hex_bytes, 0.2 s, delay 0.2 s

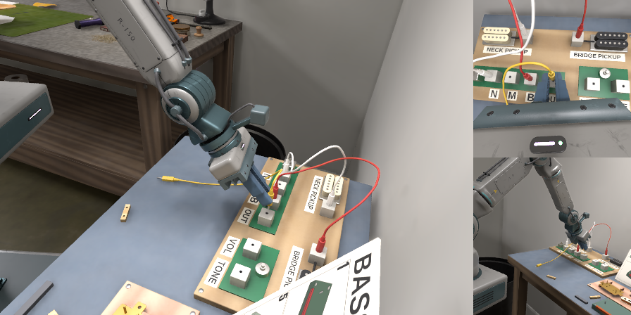R 78 394 447, 63 77 -13, -21 0 -98, 10. Camera 474, 4 57 82, 100 -7 0

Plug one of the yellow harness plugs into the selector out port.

7D0800822800800800FFF
